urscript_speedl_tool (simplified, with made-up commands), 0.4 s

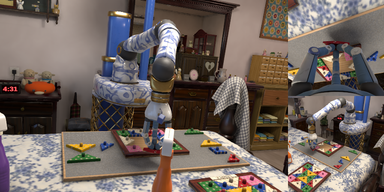R 68 313 765, 0 100 -1, -88 1 48, 5, tips 0 -11 146, 9 5 146, -9 5 146. Base. Camera 388, 2 20 98, 99 -10 0

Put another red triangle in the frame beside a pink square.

speedl(in_tool([-0.101, 0.095, 0.000, -0.01, 0.01, -1.53]), a=5)
rq_move(255)
set_thumb([0.000, 0.000, 0.000])
set_index([0.000, 0.000, 0.000])
set_middle([0.000, 0.000, 0.000])
set_base([0.000, 0.000, 0.000])
